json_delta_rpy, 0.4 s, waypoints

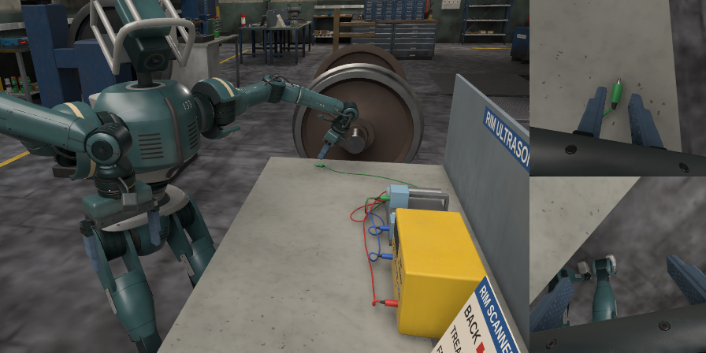R 388 -284 203, 0 0 -100, 0 -100 0, 110. L 71 714 54, -45 -15 -88, -30 95 -1, 27. Base. Camera 1073 -591 633, -66 65 -38, 71 71 -2

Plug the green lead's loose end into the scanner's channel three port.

{"right": {"position": {"x": 0.0, "y": 0.0, "z": -0.1}}, "left": {"position": {"x": -5.9, "y": -0.9, "z": -38.6}, "rotation": {"roll": 0.7, "pitch": 0.4, "yaw": -0.6}}}
